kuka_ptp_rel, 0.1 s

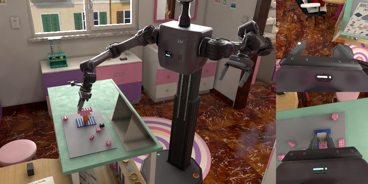R joints 34 55 -37 82 -65 -40 -60, 560 -401 131, 32 -18 -93, -50 -86 0, 31. L joints 92 144 -45 146 -78 39 -93, 258 416 467, 56 -11 -82, -34 -94 -10, 110. Torso joints 866. Base. Camera 1404 782 961, -69 -57 -45, -64 76 2

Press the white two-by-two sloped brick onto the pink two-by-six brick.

R: PTP_REL {A1 0.21, A2 -0.28, A3 -0.21, A4 -0.47, A5 -0.07, A6 -0.14, A7 -0.21}
R: GRIP(19.6)
